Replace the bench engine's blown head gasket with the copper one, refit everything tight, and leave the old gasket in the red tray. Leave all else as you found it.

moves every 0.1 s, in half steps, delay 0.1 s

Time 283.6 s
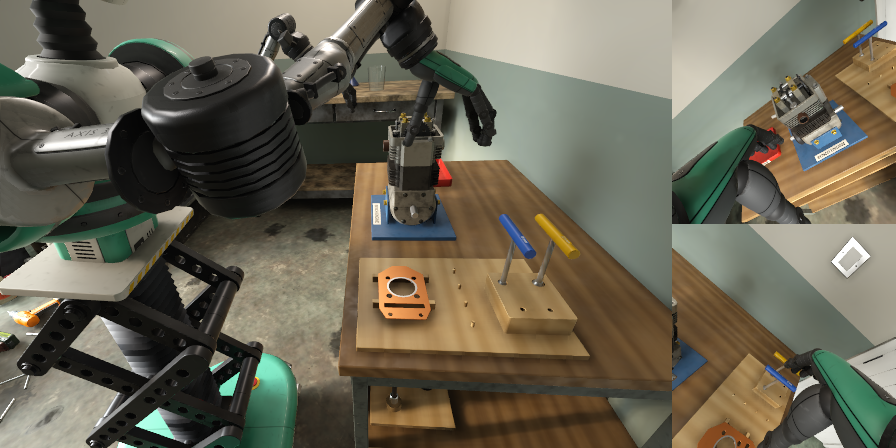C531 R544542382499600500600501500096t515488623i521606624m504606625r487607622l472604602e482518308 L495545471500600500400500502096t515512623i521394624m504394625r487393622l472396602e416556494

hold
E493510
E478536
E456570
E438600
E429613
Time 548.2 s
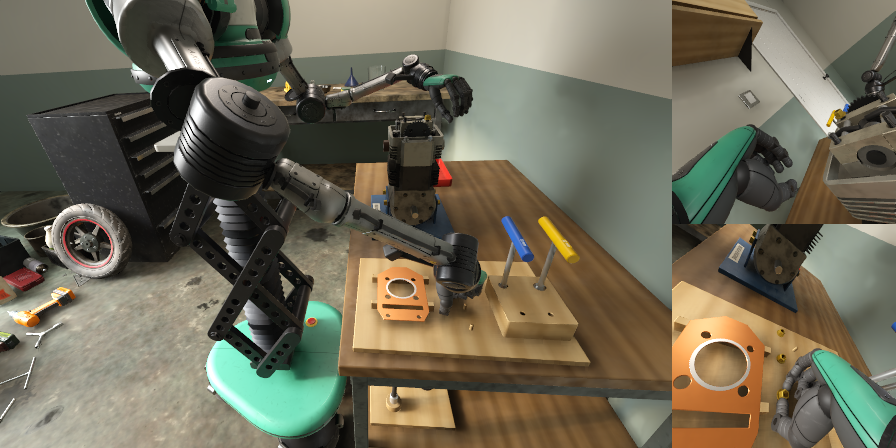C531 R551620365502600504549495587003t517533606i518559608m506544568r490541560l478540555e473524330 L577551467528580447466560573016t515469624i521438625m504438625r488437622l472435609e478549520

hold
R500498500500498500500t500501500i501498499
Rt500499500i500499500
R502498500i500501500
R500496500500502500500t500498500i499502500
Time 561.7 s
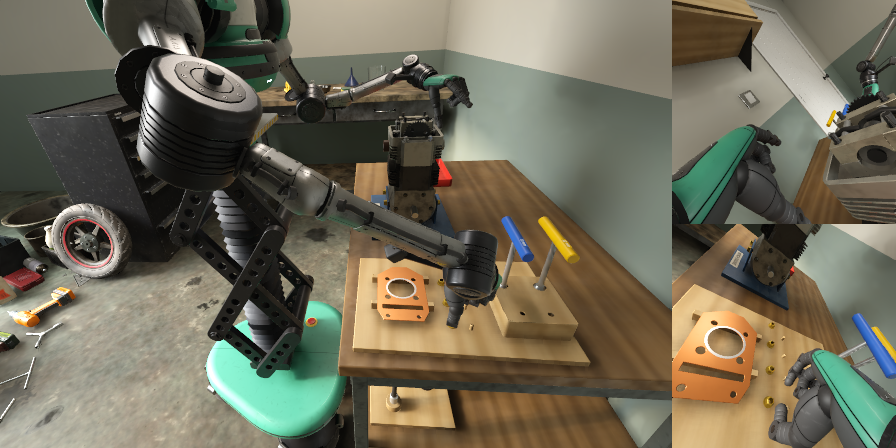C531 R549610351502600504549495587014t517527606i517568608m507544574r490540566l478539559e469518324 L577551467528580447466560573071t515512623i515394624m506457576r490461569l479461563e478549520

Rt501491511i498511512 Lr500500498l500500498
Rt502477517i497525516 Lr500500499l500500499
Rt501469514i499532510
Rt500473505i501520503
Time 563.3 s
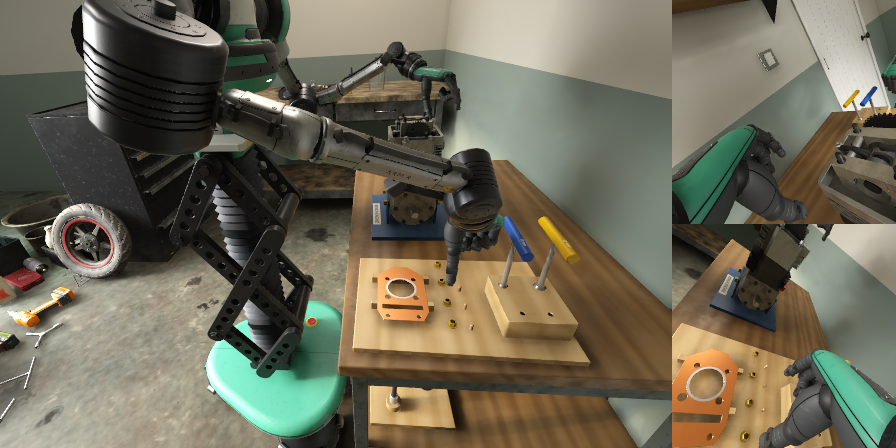C531 R550584364503600504549495587058t515496625i515595627m507544574r490540566l478539559e465505317 L571549474519591464423537553042t515496625i515422625m506457574r490460566l479461559e471549526

R497418579509536507500t500520501i500484502r500500497 L482488520509456533500t500490500i500511500
R496426585511546509500t500515501i500487502m500500497r500500497l501501497 L478490520509456533500t500488500i500505500
R492434589513554511500t500489499i500511498m500500503r500500502l500500502 L469496517507456534500t500489500i500504500
R492434589515556509500t500481498i500516497r500500502l500500502 L457506510507458532500t500489500
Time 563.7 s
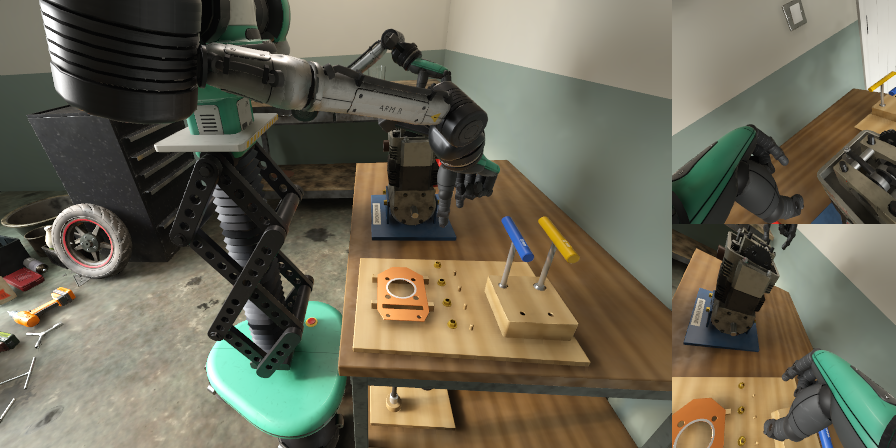C531 R550570377500600509567494574035t515513626i515583629m507544571r490540563l479539557e464501316 L567548477508596473406517531026t515486625i516432626m506457574r490460566l479461559e473548526

R492434589515556509500i500513497r500500502 L446518499506472522500t499489500i499502500
R494434587515556509500r500500501l500500501 L439526489503486512500t500490498i501512497m500500499r500499499l500500499
R494434587513556511500 L442528485t500499500i500501500m500499500r500499500l501500500e451518496
R494434589513556511500e554502525 L453524486t500497499i500502499l501500500
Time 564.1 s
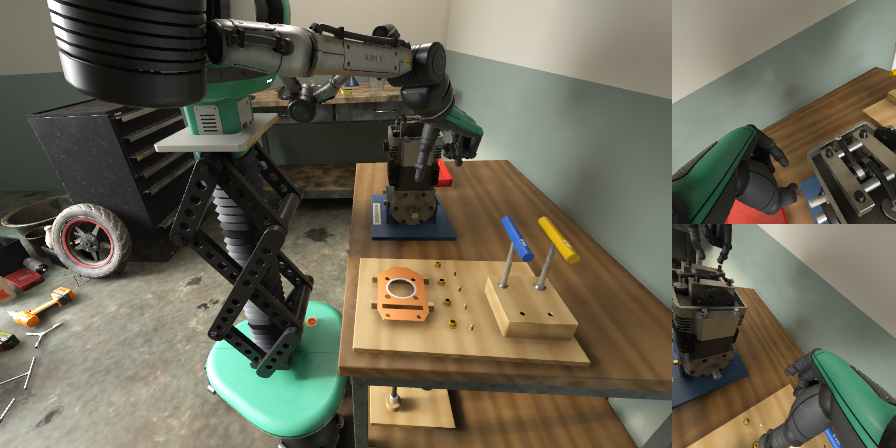C531 R548557395498598518590493544059t515495624i515595627m507544574r490540566l479539559e467499316 L557551478499597477401501511010t515472624i516437625m506457574r490460566l479461559e470550525

R492436589513554509500e565502534 L473514490t500500501i499495501m500500501r500500501l500500501
R494438589513552509500e574504546
R496460589513546509500e579510557
R500482588511534507500
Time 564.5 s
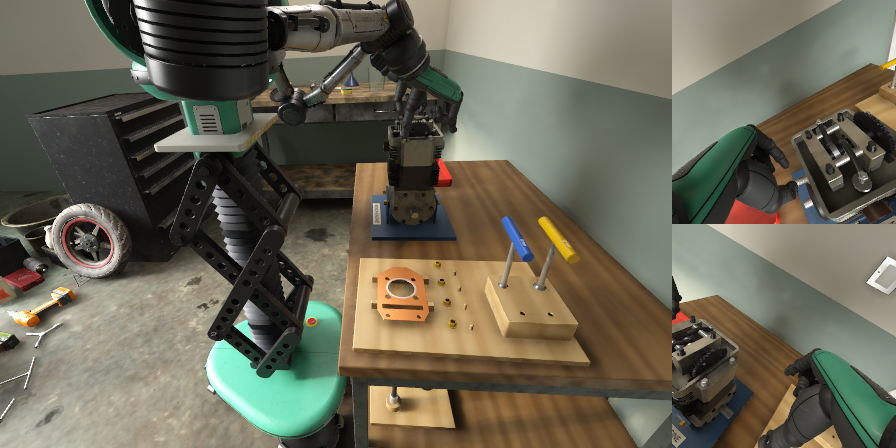C531 R546544413500596527600498508060t515494624i515595627m507544574r490540566l479539560e479500323 L550554476498597477401501510010t515471624i515436625m506456575r490460566l479461560e464552525

R501512578504520504500 Li500499500
R502526568
R503534556500502500500
R502530544
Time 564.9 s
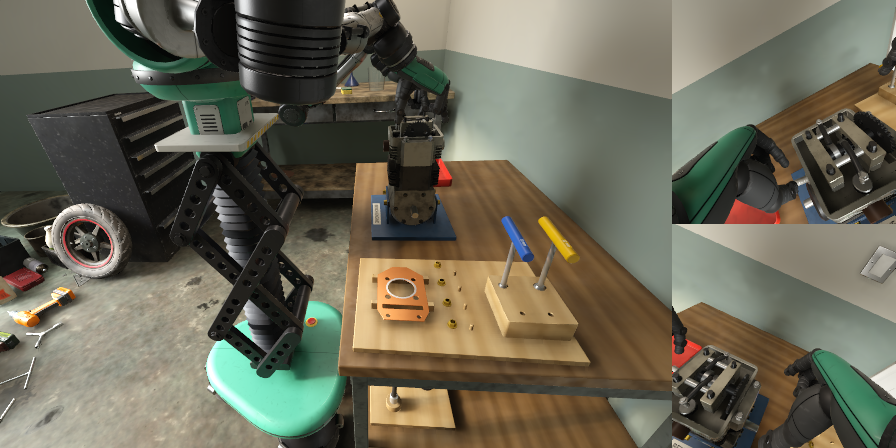C531 R546544429501595530600501492060t515494624i515595627m507544574r490540566l479539560e492503335 L551554476498597477401500511010t515471625i515436625m506456575r490460566l478461560e464552525

R502518526
hold
R500502500
hold
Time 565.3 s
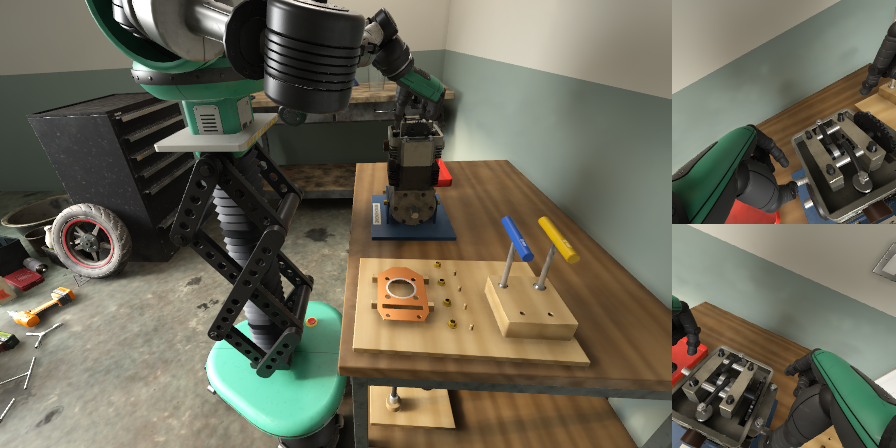C531 R547548435501595531600501492060t515494624i515595627m507544574r490540566l479539560e495506340 L551554476498597477401500511010t515471625i516435625m506456575r490460566l478461560e464552525

hold
R500518502502500500500 L498518498502498502500
R501536506 L495536494
R501550510502500502500e499518506 L495548492
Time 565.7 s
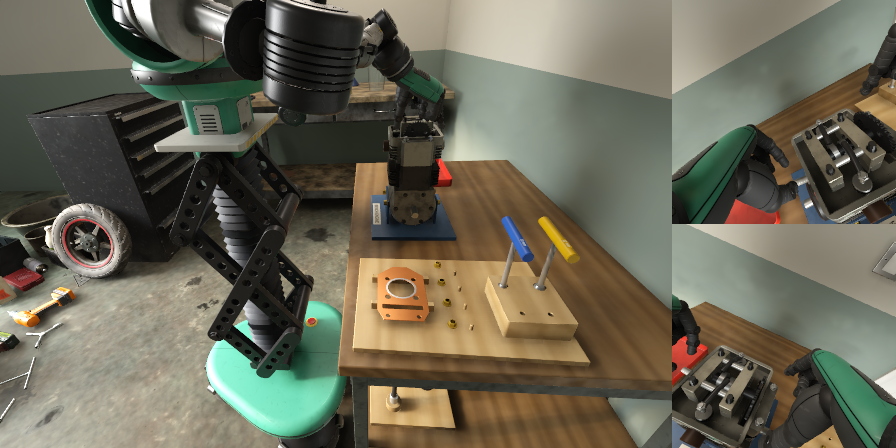C531 R547550435501595531600501492060t515494624i515595627m507544574r490540566l479539560e495508340 L550556476497597478400500510010t515471625i516435625m506456575r490460566l478461560e463552525

R501548510e501516508 L495546492
R501542508e499516506 L497542494500500502500
R499534506e499516506 L498534496
R499528506e499512506 L500528496
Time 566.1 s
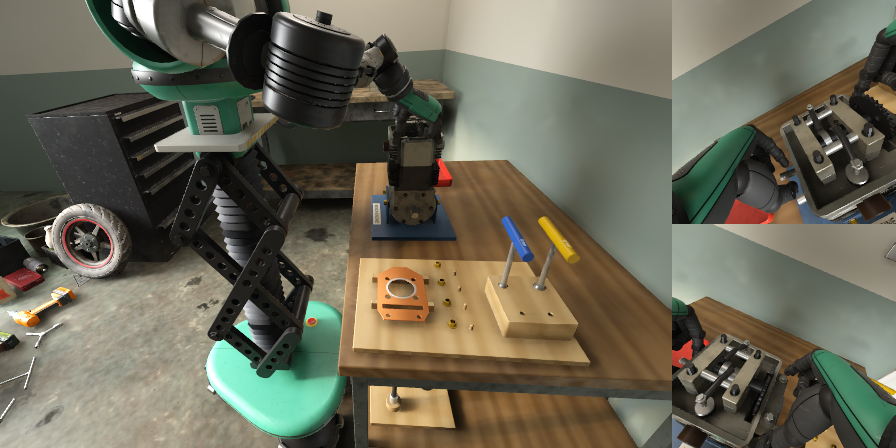C531 R547559437501595532600502492060t515494624i515595627m507544574r490540566l479539560e495511342 L550565475496597478400499510010t515471625i516435625m506456575r490460566l478461560e459553524

R501526506 L500526496
R500516504 L500516498
hold
hold
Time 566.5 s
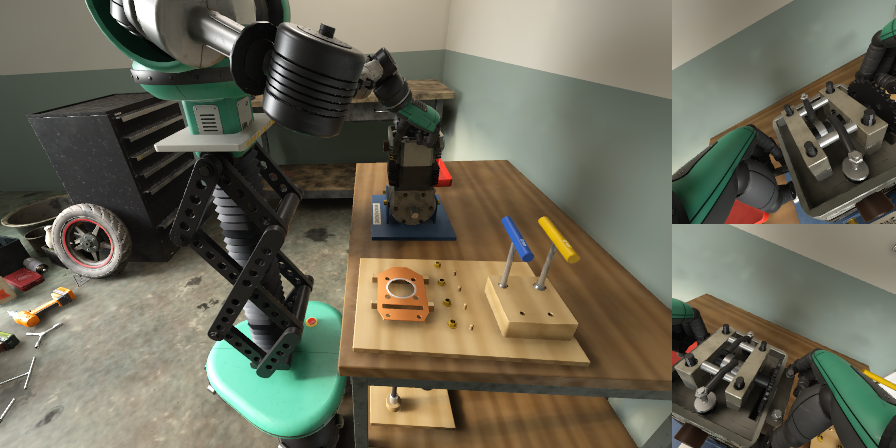C531 R547564438501595532600502491060t515494624i515595627m507544574r490540566l479539560e495513343 L550569474496597478400499510011t515471625i516435625m506457574r490460566l478461560e457553524

hold
Rt500503500 Lt500496500i500502500
Rt500505500i500502499 Lt500494500i500504500
Rt500505500i500502499 Li500504500
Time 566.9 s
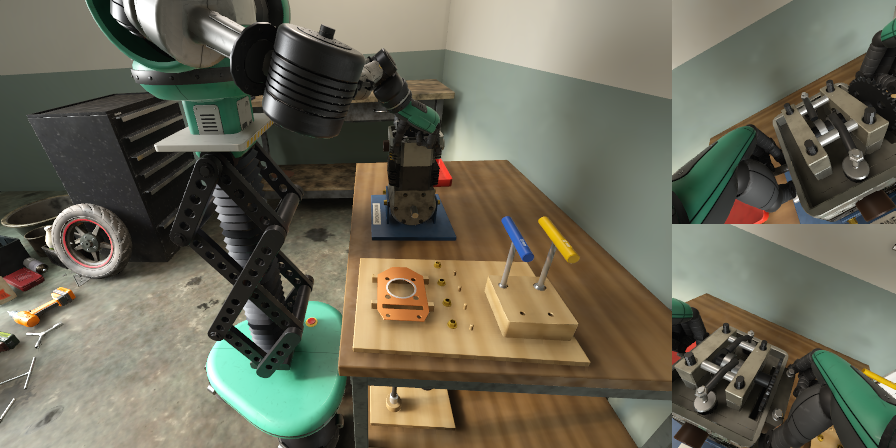C531 R547564438501595532600502491057t515497624i515595627m507544574r490540566l479539560e495513343 L550569474496597478400499510007t515468625i516437625m506457574r490460566l479461560e457553524

Rt500505500i500502499 Lt500495500i500505500
R498500502t500505500 Lt500495500i500505500
Rt500505500 Lt500495500i501505500
Rt499505500i500508498 Lt500495500i501505500
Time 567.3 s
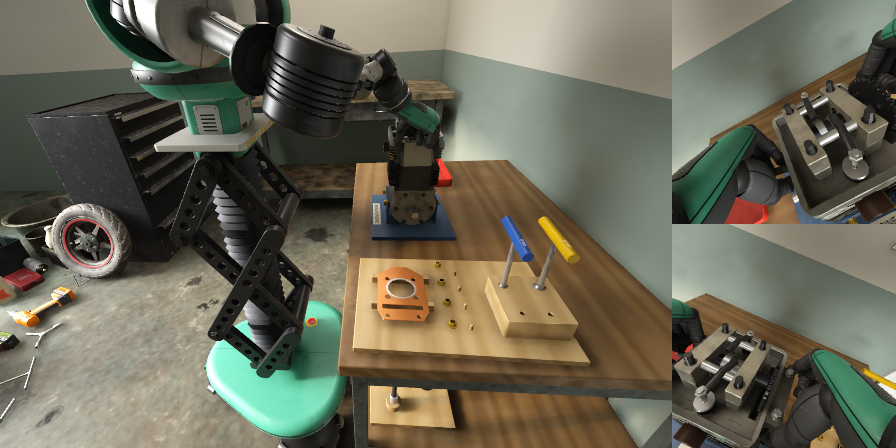C531 R547564438501595532600502491052t515502624i515594627m507544575r490540566l479539560e494513343 L550569474496597478400499510000t515463625i516442625m506457574r490460566l479461560e457553524

Rt499505500 Lt500495500i501505500
Rt500505500 Li500505500
Rt500505500 Lt500494498i500506498m500500499r500500499l500500499
Rt501510500i501491502m500500499l500500499 Lt502479491i504520491m500500497r500500497l500500498
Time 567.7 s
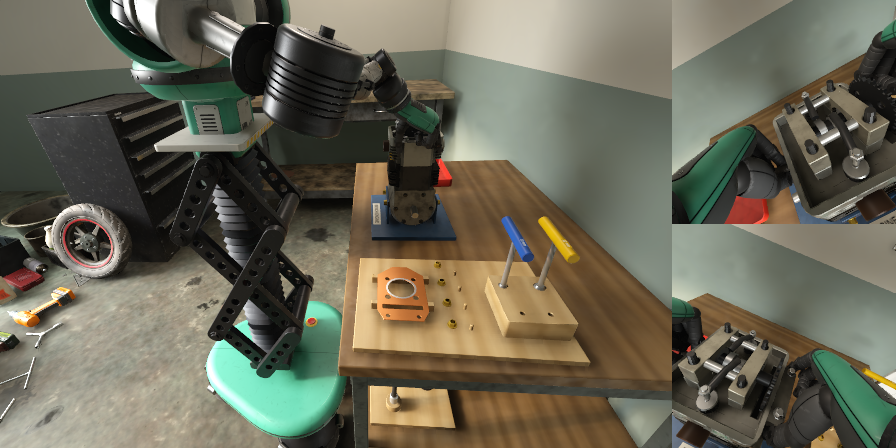C531 R547564439501595532600502492051t515506624i515602625m507544575r490540566l479539560e495513343 L550569474496597478400499510000t515457625i516447626m506456574r490460566l478461560e457553524

Rt502529497i501470504m500500497r500500498l500500497 Lt504465481i507533480m500500497l501500497
Rt504546489i503452498r500500497 Lt506464479i508534478m500500497r500500497
Rt504551485i504451493m500500497r500500497l501501497 L504496498500500498500t511467479i508533477m500500497r500500497l501499497
Rt504551484m500500497r500500497l501501498 Lt510470479i507530477m500500497r500500497
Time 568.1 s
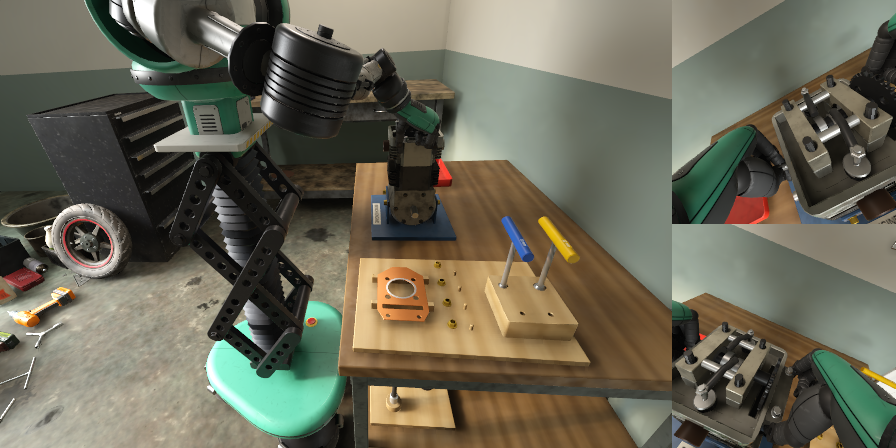C531 R547564438501595532600502491041t515509625i514587628m507544571r490540563l479540557e494513342 L550570475496598479400498509000t511445619i518458621m506455570r490460562l479461556e457554524

Rm500500497r500500497l501501498 Lr500500497l501499498
Rt505549485m500500497r500500497l500500498 Lt511469478m500500497r500500497l500500498
Rm500500497r500500497l500500498 Lm500500497l500500498
L502490496r500499497l500500498
Rm500500497r500501497l500501498 Lm500500497l500499498
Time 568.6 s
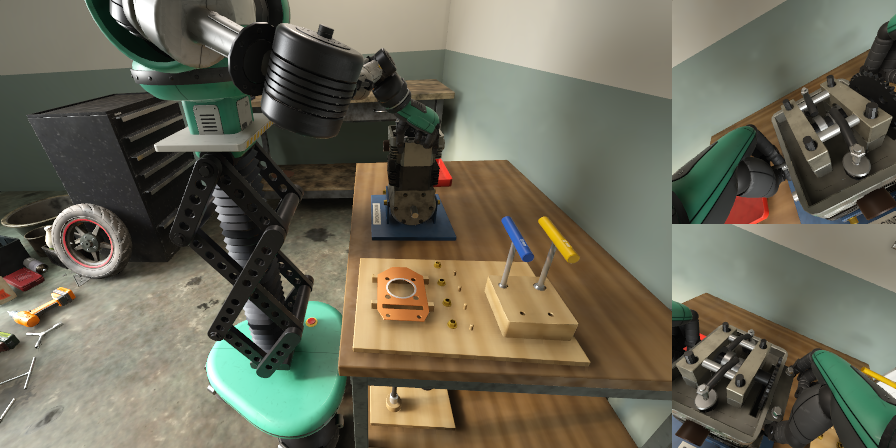C531 R547564438500595532600503491042t514509625i513589627m507544567r491540559l479540554e494513342 L550570475496598479400498508000t509445619i518457621m506455566r490460559l479460553e457554524

hold
Rm500500497l500501498
Rm500501498r499501499 Lt513468478r500499499l500499499
hold
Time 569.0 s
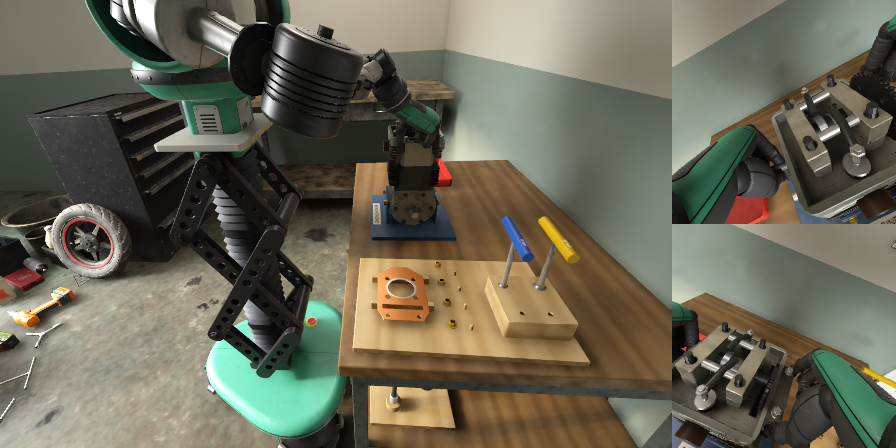C531 R546564438501595532600503491044t515508625i512590627m507544563r490541557l479542551e494513342 L550570475497598479400498508000t509446619i518457621m506454564r490459557l478459551e457554524

hold
Rt504551484r500502499
hold
hold
hold
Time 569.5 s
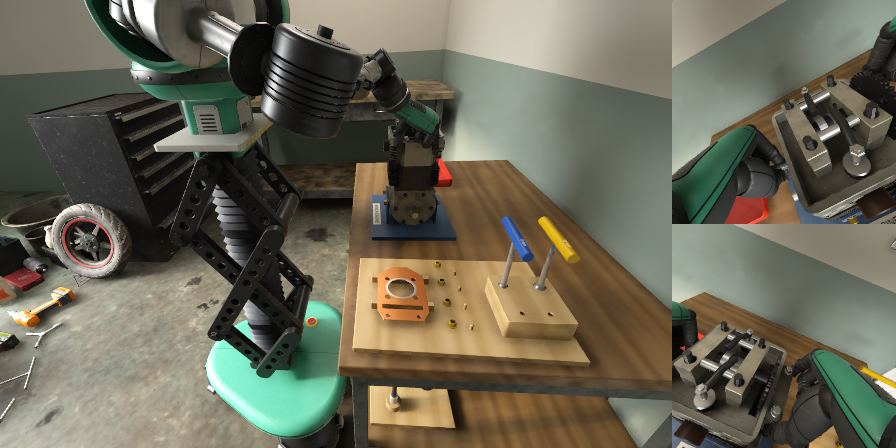C531 R546564437501595532599502490044t515508625i512590627m507545563r490543556l478542551e494513343 L549570475497598479400498508000t509446619i518456621m506454563r490458556l478458551e456554524

hold
hold
Rt502551484
hold
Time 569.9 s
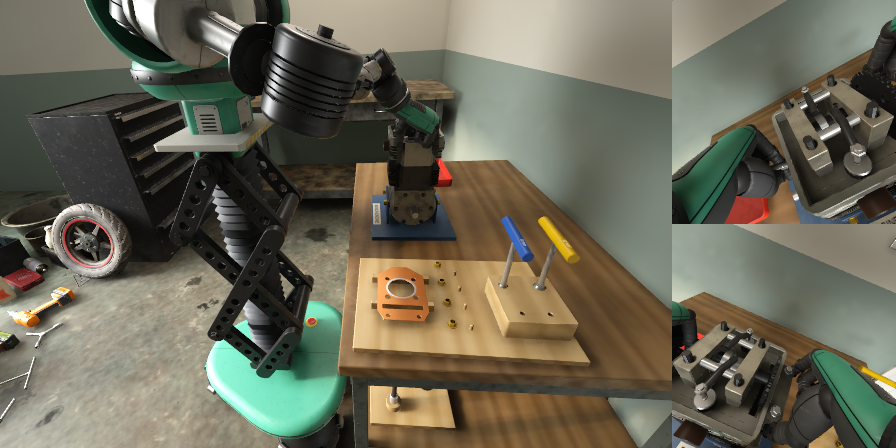C531 R546564437501595532599503490044t515508625i512589627m507545563r490543556l478542551e494513343 L549570475497598479400498508000t508446619i518457621m506454562r490458556l478458551e456554524

Lt514467477i507530478m500501500r499499500
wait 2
R505494506 L501482494
R505486506 L501474494
R505482508 L501468494t512468478i507532476
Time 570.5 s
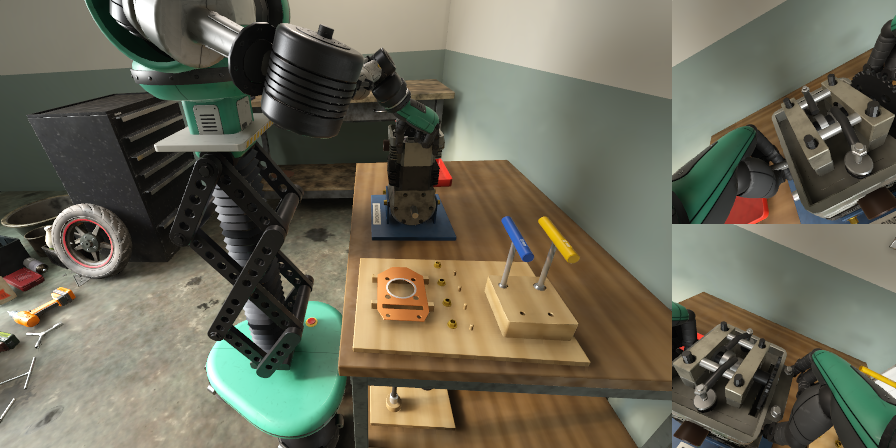C531 R546564437501595531599503490044t515508624i512589627m507545563r490543556l478542551e494513343 L550570475496598479400498508000t508446619i518457621m506454562r490457556l478458551e456554524

R505476508 L501464494
hold
Rt505552484
hold
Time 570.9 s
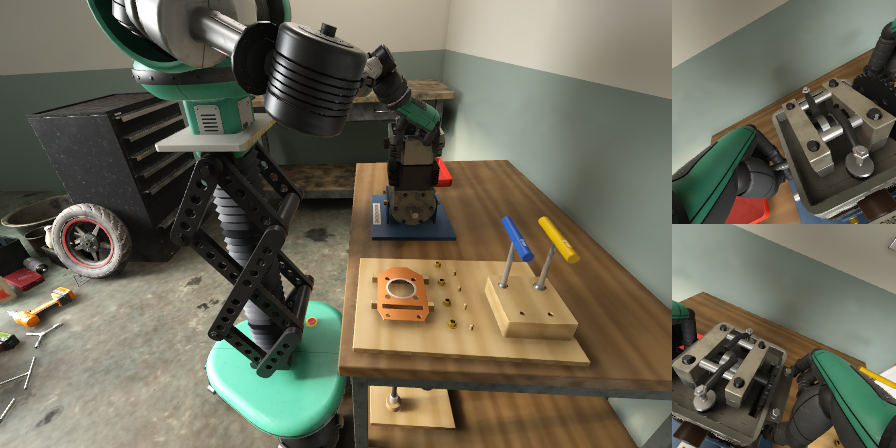C531 R546562437501595531599503489045t514507624i512589627m507545563r490543556l478542551e495512343 L550568475496598478400498508000t508446619i518456621m506454562r490457556l478458551e457553524

R505488506
hold
R503484508500496498500 L501478494498504496500
R503476510496496496500 L502476496494504497500
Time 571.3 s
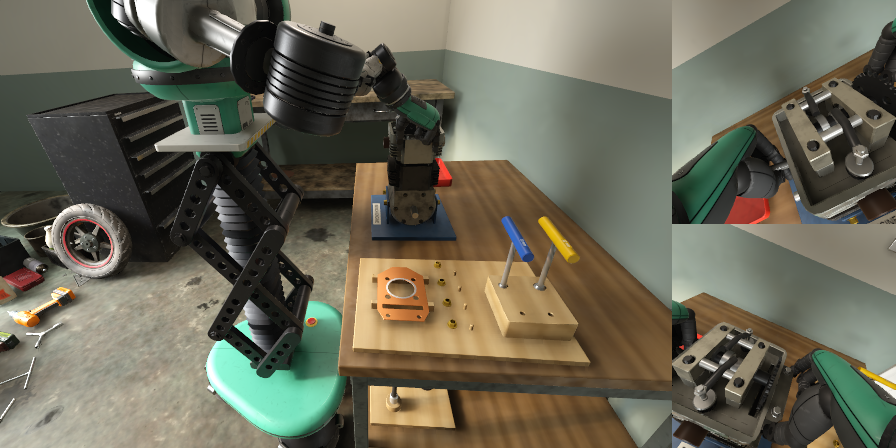C531 R546562437500595531599503490045t515507625i512589627m507545563r490543556l478542551e495512342 L550568475496598478400498508000t508446619i518456621m506454562r490457556l478458551e457553524

R503468512494496497500 L502470498492504497500
R503460512 L502462498494504497500
R503456512500496498500 L502456498496504498500
R503452512 L502452496
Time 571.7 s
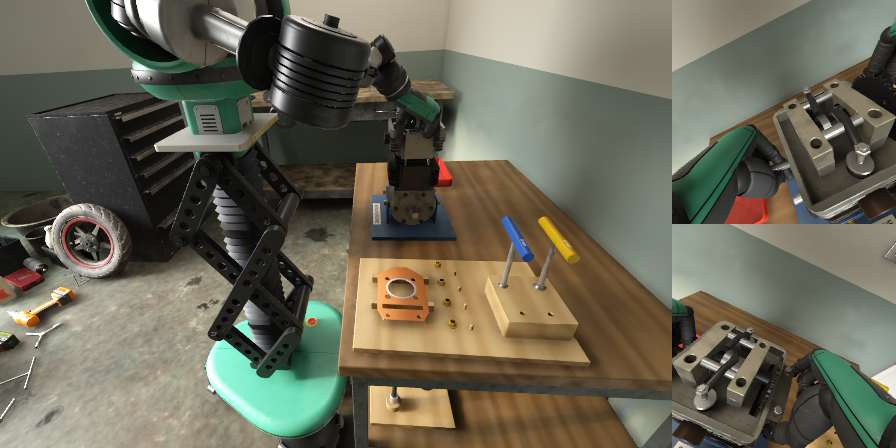C531 R546557437501596527599503489044t515508624i512589627m507545563r490543556l478542551e497510344 L550564475497596474400499509000t508446619i518457621m506454562r490457556l478458551e458553524

R503452510 L502450496
R503452510e510476501 L502452496
R503460510 L502460496
L502472498
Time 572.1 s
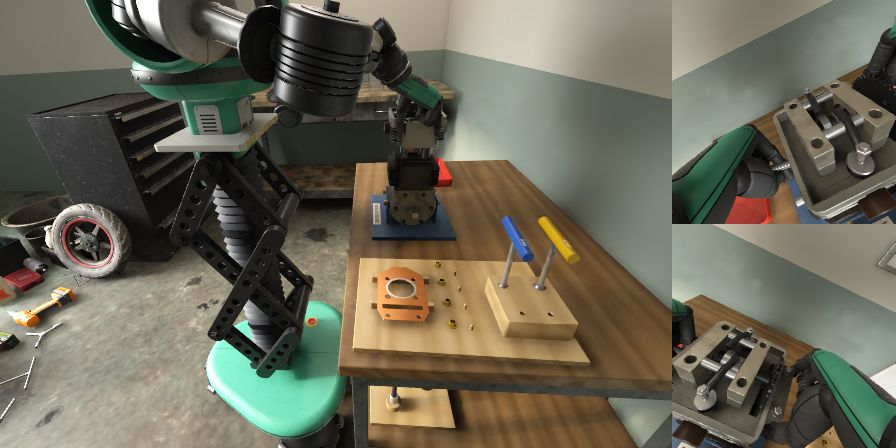C531 R546551437501596527599503489044t515508624i512589627m507545563r490543556l478542551e497508344 L550558475497596474400499509000t508446619i518457621m506454562r490457556l478458551e460553524

hold
hold
hold
R503476514500496496500 L502478498
R501466516498496496500 L502470498498504498500
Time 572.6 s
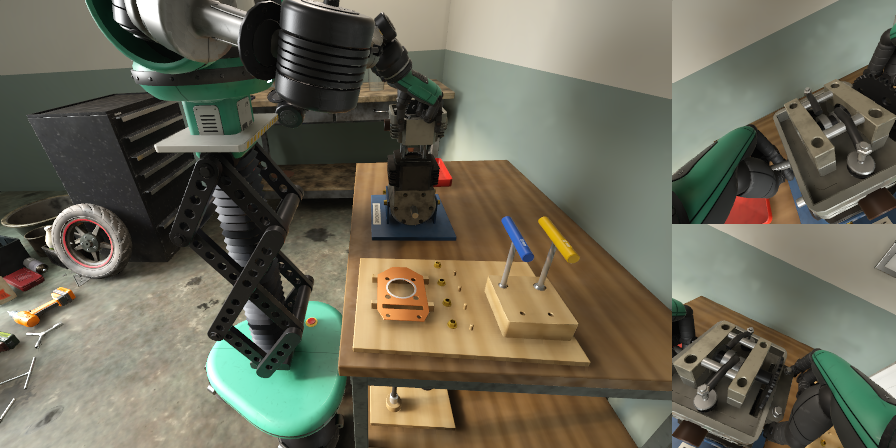C531 R546550437500596527599503489044t515508624i512589627m507545563r490543556l478542551e498507344 L550557475497596474400499509000t508446619i518457621m506454562r490457556l478458551e462553524

R502458518498496496500 L502462498
R500460518 L502462498496504498500
R500460518498496496500 L502464498
R500462520 L504466498496504498500
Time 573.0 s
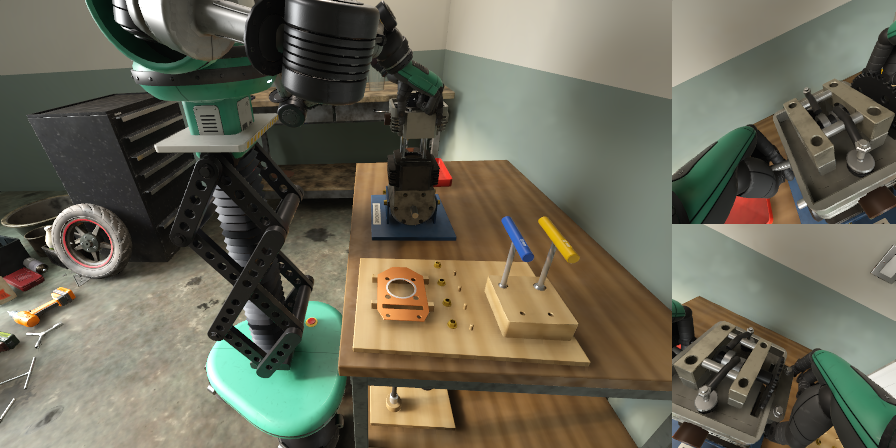C531 R547546438500597525599503488044t514508624i512590627m507545563r490543556l478542551e499505345 L550553475497596472400499509000t508446619i519458621m506455561r490457556l478458551e463553524

R500470520 L504472498
hold
L502484498500504500500
hold
